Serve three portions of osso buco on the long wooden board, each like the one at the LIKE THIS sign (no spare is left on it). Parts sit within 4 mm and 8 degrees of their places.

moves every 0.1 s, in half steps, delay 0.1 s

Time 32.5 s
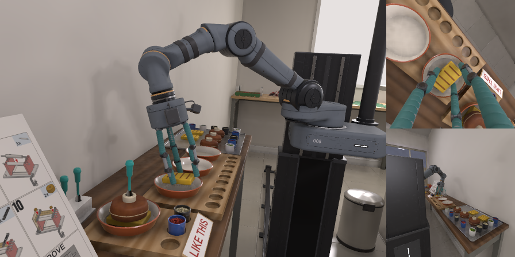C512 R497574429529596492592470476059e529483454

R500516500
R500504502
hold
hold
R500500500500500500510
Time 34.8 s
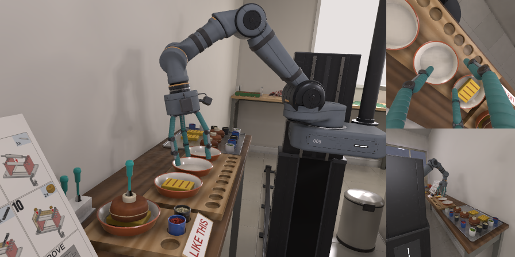C512 R504570459521598493593478471092e539467469

R524502607504504506500
R522502607504504506500
R522500607506504506500
R522500607506504506500
R522500607504504506500
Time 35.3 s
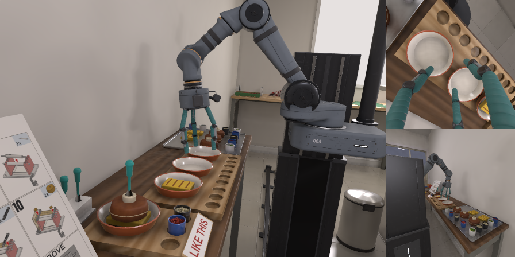C512 R510570489514599495593485466092e546461483

R522500607504504506500
R522500607504504506500
R524500607504504508500
R524500607504504508500
R522500607504504506500
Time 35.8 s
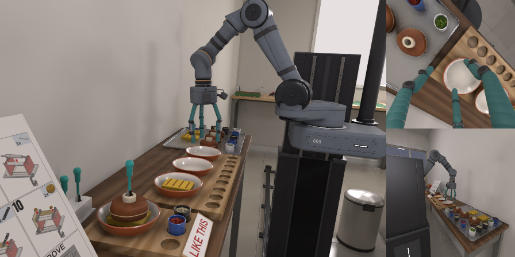C512 R516570518507600497592492463092e551458498

R522500607504506506500
R520502603502506506500
R517508583502504506500
R513514557
R506510526
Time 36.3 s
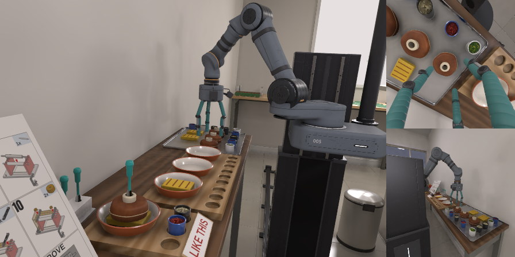C512 R522571545501600499591499458092e554458514

hold
hold
hold
R500524500502500500496
R500548498
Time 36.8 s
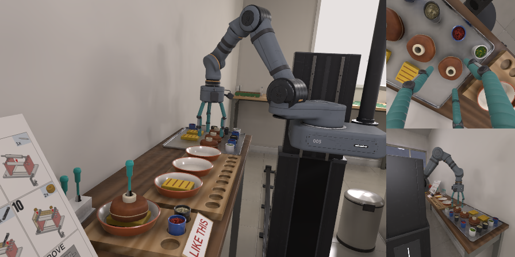C512 R523572549501600500591499458092e554459517

R500554498
R500544500
R500524500
hold
hold
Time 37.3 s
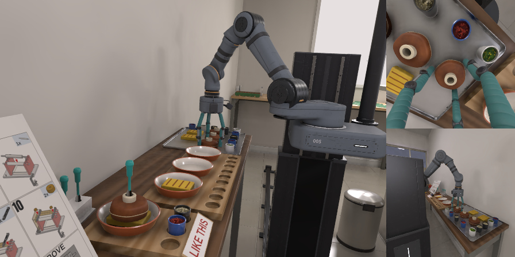C512 R523583549501600500591499458088e549464520

R500500500500500500487
hold
hold
hold
hold
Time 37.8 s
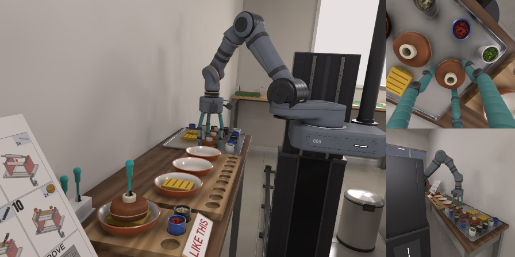C512 R523583549501600500591499458077e549464520

hold
R500474496
R497448486
R491438458
R484444429
R478460407500500500500
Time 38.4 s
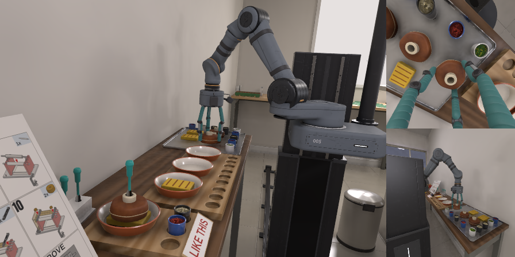C512 R522574545500600500591500458076e553460514

R476480399
R476492397
R476496395
R476498395
R476498395
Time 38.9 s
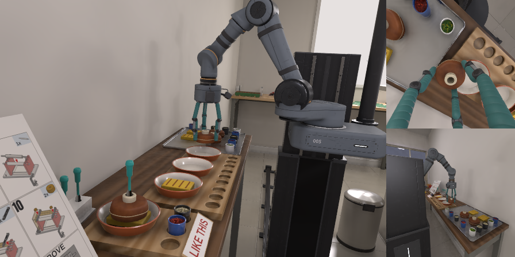C512 R515568518500600501591500458076e555456495

R474498395
R474498395
R476498395
R476498397
R476498397
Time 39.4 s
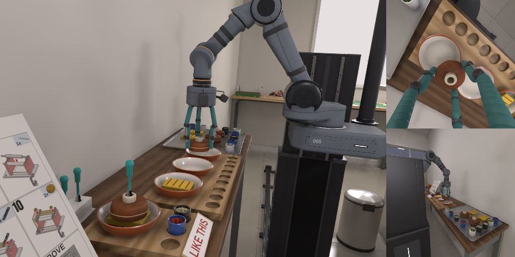C512 R509568489501600501591500458076e554457480

R474496397
R476496395
R476498395
R476498395
R474498395
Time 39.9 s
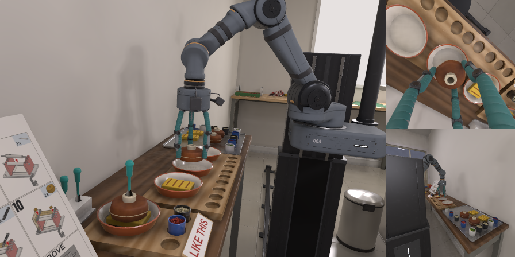C512 R501568457501600501591500458076e550462462

R474498397
R476500401
R481506421
R487510445
R492508474
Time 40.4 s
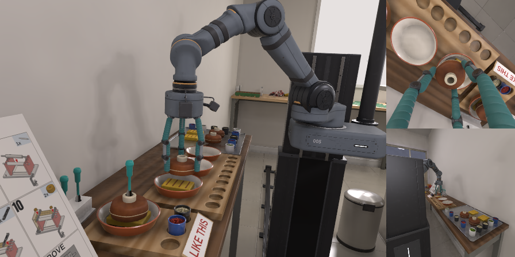C512 R496568433501600501591500458076e546468451

hold
R498498502
hold
R500500500
R500512500
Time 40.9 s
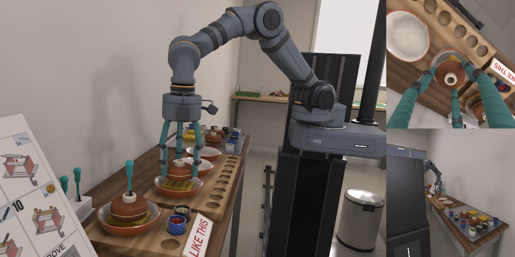C512 R495569430500600500591500458076e545470449

R500522500
R500524500
R500518502
R500508502
hold
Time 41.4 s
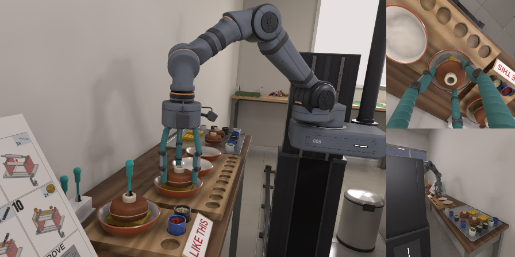C512 R495574430500600500591500458076e543472448

hold
hold
R500500500500500500509
hold
hold
hold
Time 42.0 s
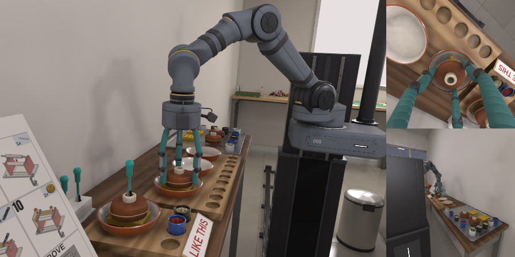C512 R495575430500600500591500458082e543472448

R500496500
R500474500
R502448504
R509426521
R520418541500502500469
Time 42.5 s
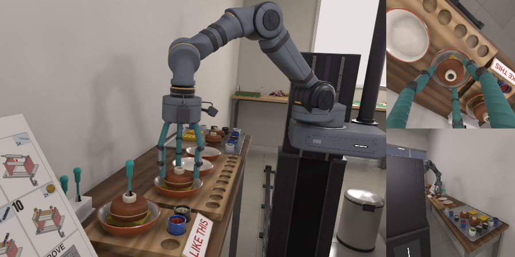C512 R495569430500600500591500458085e545469450

R532436566500506500500
R541462586500508498500e549460541
R546486595500508498500
R548502595502508498500
R546512597502510498500
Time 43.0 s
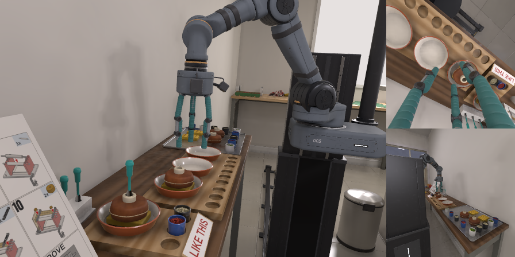C512 R503554449499600499589500454061e558458460

R546516599502510498500
R548518599502508498500
R546520595502508498500
R546520595502508498500
R546518595502508498500
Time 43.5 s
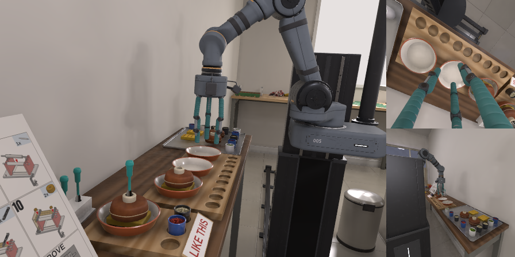C512 R516559475499600499585500447054e566452471

R546518597502510500500
R546518597502510500500
R546518595502508498500
R544518596502508498500
R544518598502508498500
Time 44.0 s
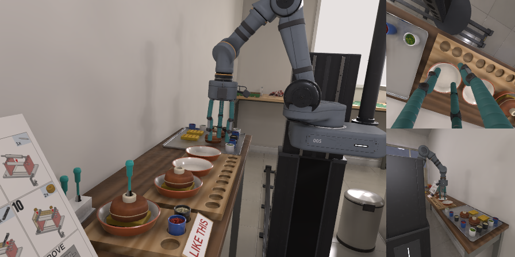C512 R528563502499600499580500440054e569451483

R546518597502508498500
R546518595502508500500
R543518590500508500500
R534520572502508498500
R521522551
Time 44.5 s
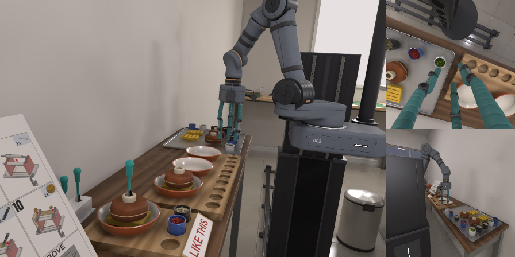C512 R541568528499600499575500434054e568451498

R509514523
R502504506
hold
R500500500
hold
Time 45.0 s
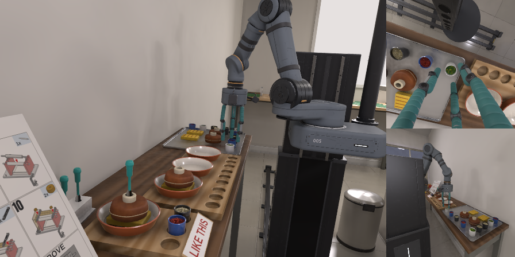C512 R544572535500600500574500433054e567452504

hold
R500522500500500500495
R500542500
R498546500
R498538498
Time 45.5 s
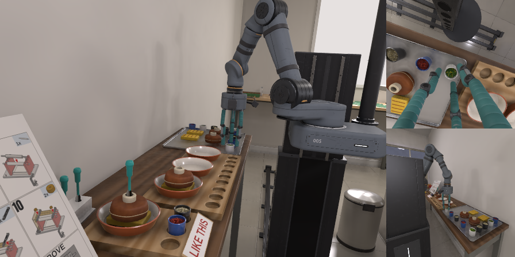C512 R544578535500600500574500432049e564454507

R500522498
hold
hold
R500500500500500500486
hold
hold
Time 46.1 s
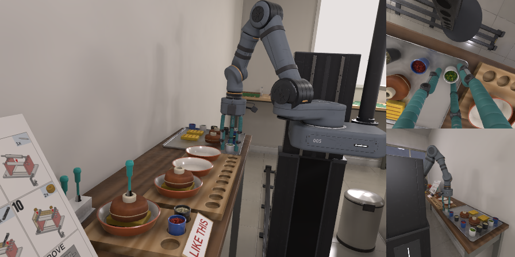C512 R544582534500600500574500432049e562456510

hold
hold
R500500500500500500497
hold
hold
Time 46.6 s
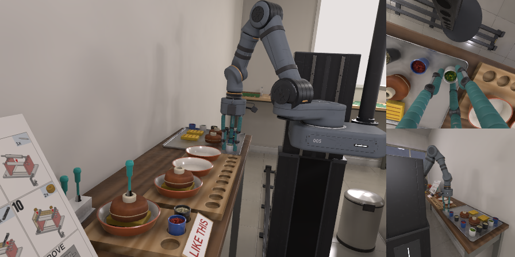C512 R544582534500600500574500432036e562456510

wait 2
R500472496
R497446486
R491440456
R483450425
R478468403
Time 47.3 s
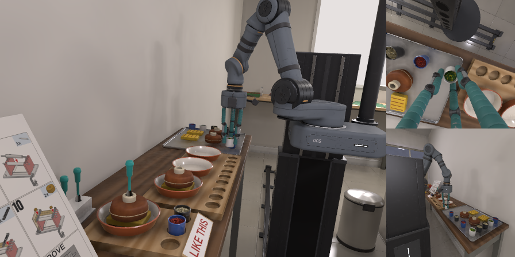C512 R542571528500600500574500432036e568451497

R478486393
R479498391498500500500
R478502393e510504439
R476502393
R477504391
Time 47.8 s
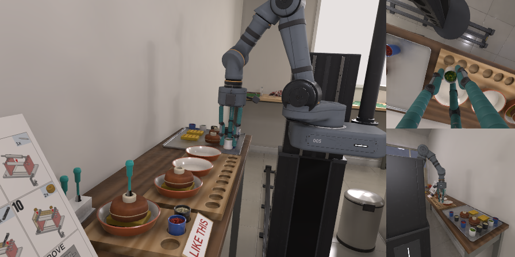C512 R537568502500600500574500432036e571451482

R478504393
R476502393
R475502391
R475504391
R476504393
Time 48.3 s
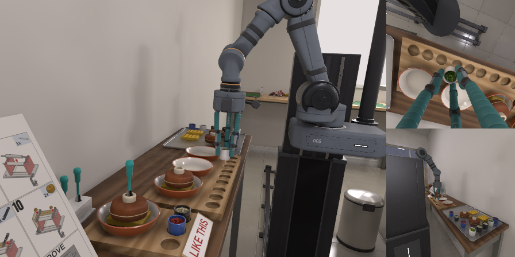C512 R530569473500600501574500432036e571453468

R476502393
R476502393
R476502393
R474502393
R473502391
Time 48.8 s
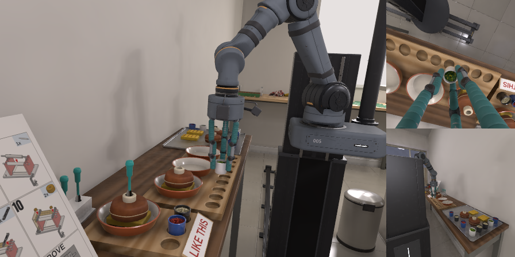C512 R524570443501600501574500432036e567457454

R473504391
R476506397
R479510419
R485514445
R490510473
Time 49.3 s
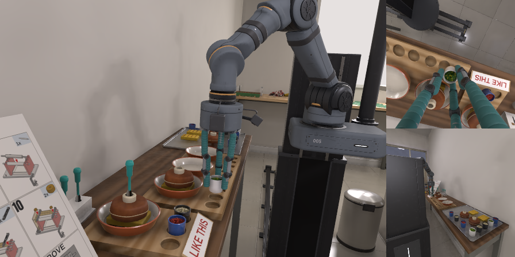C512 R518572416500600501574500432036e562465439

hold
hold
hold
hold
hold
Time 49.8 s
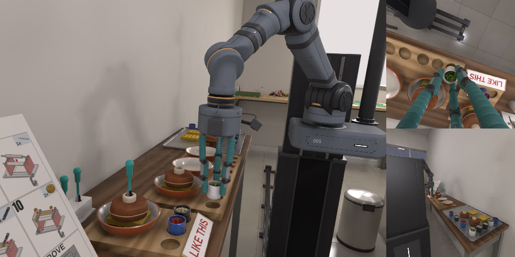C512 R517573412500600500574500432036e561467437

hold
R498500502
hold
hold
hold
R500518498
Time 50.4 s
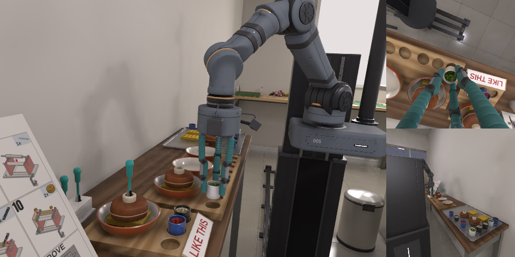C512 R517573412500600500574500432036e561467437

R500536496
R500538498
R500526498500500502500
R500512500
hold
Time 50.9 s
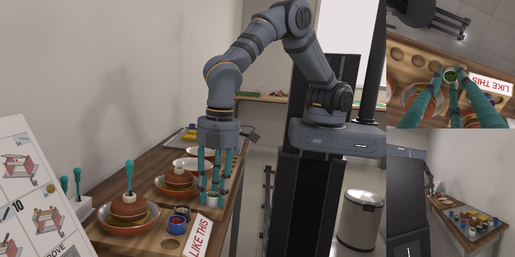C512 R517581412500600500574500432036e558470435

R500500500
hold
hold
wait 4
R500500500500500500509
hold
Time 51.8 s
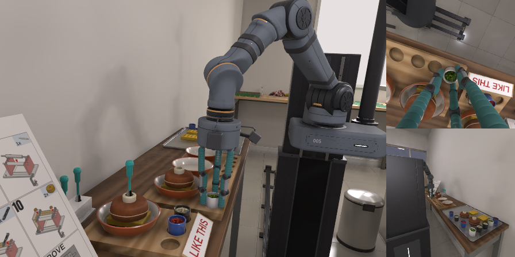C512 R517581412499600500574501432038e558470435

hold
hold
R500480500
R500446500
R502424500500500500533
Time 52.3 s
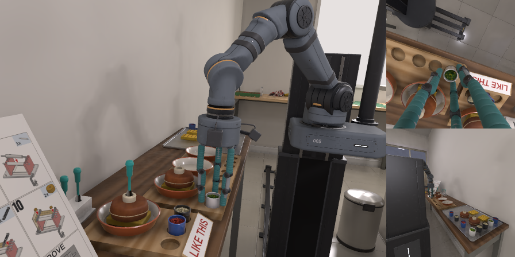C512 R517577412499600500574501432045e559469436

R502422500500500498500
R500442500
R500474500
hold
hold
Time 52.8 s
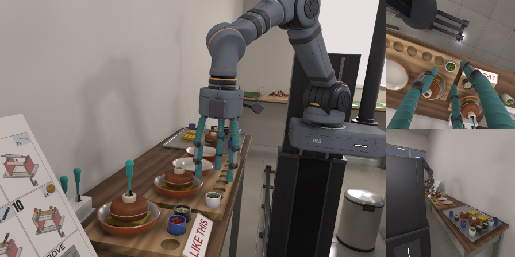C512 R517563412500600500574500432074e564463439

hold
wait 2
B496500500
B484500500
B469500500
B456500500
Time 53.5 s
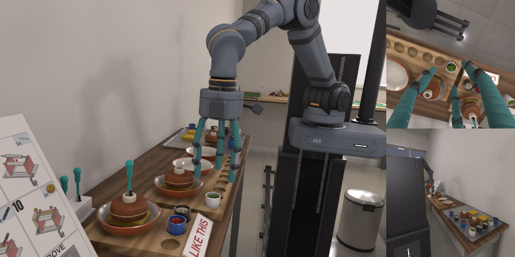C512 R518564413500600500574500432078e564463442

B447500500
B445500500
B449500500
B458499500
B471499500
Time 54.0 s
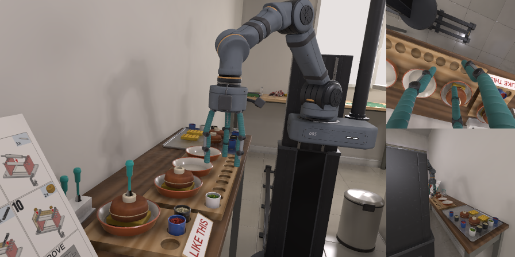C512 R525563441500600500574500432078e571463468

B486501500
hold
hold
hold
hold
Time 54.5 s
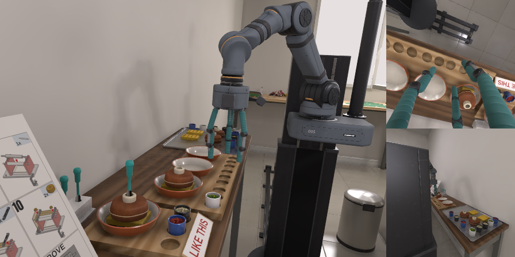C512 R528563448500600500574500433078e573463476

hold
hold
hold
hold
hold
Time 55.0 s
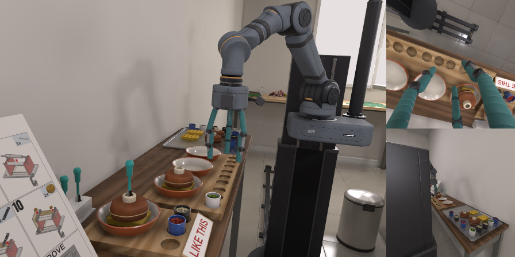C512 R527563448500600500574500432078e573463475

R496502528500496498500
R490502559498494498500
R483502587498492496500
R484502601498490496500
R484504607498488496500
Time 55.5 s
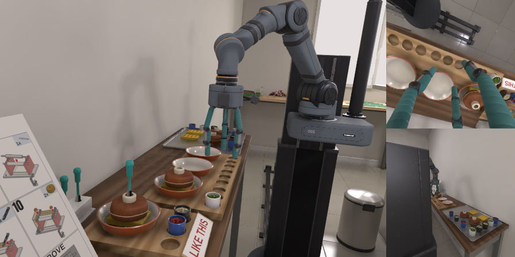C512 R525563459501600499577498436078e572461482

R483506609498488494500
R481504609498488494500
R481504609500488494500
R483504609500488496500
R484504607500488496500
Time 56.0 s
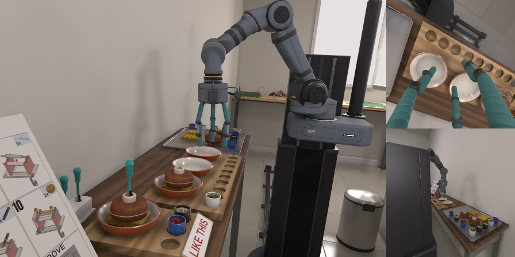C512 R520565492507600497584493446078e564459502

R483504609500488496500
R481506609498488494500
R483506609498488494500
R483504609500488496500
R482504607500488496500
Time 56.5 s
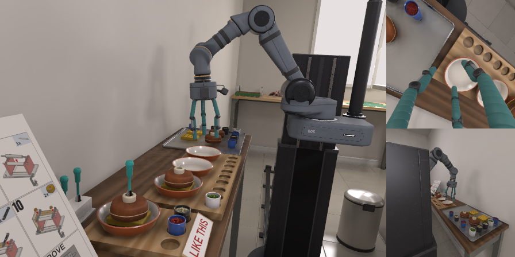C512 R516566519511599495589488455078e557460516

R480504607498488496500
R481504609498488496500
R483504609498490496500
R483504609500490496500
R481504609500488496500
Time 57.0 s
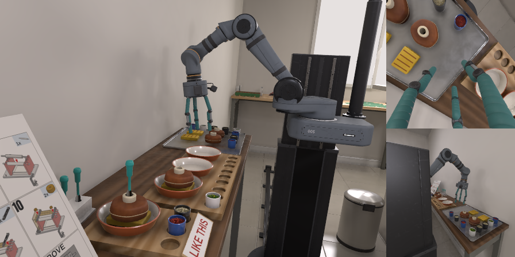C512 R511567549516599495592483466078e548465536

R481506609498488496500
R482508603498488496500
R487512583500490498500
R491514557500494500500
R496510528
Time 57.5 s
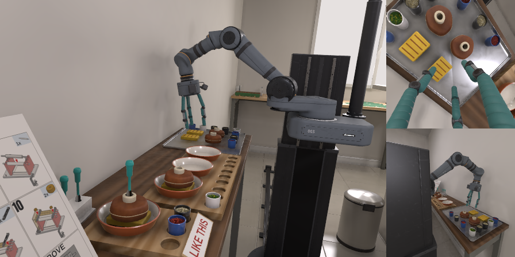C512 R506569577521598495595479476078e540474556

hold
hold
hold
hold
R500528500500500500493
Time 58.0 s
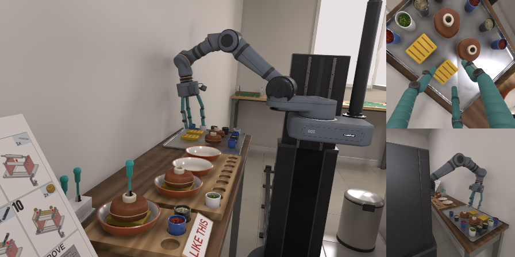C512 R505570580520598495595479477078e539475558

R500556500
R500562500
R500550500502500500500
R500528500
hold
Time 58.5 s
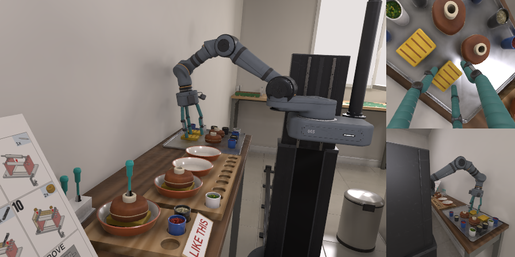C512 R506582580521598495595479477071e536481559

R500500500
R500500500500500500487
hold
hold
hold
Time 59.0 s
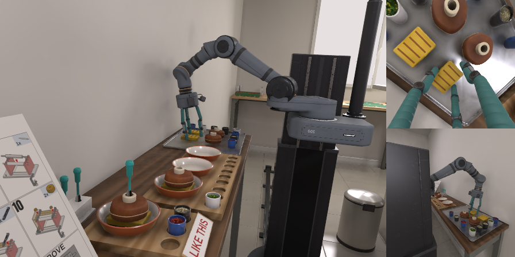C512 R505583580521598496595479477066e536481559

hold
hold
hold
hold
R502474494
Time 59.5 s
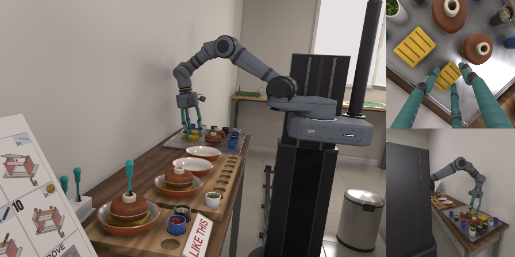C512 R505583580521598496595479477058e536481559

R501450482
R499446448
R501456414500500498500
R500472394500502496500
R499486390498502496500
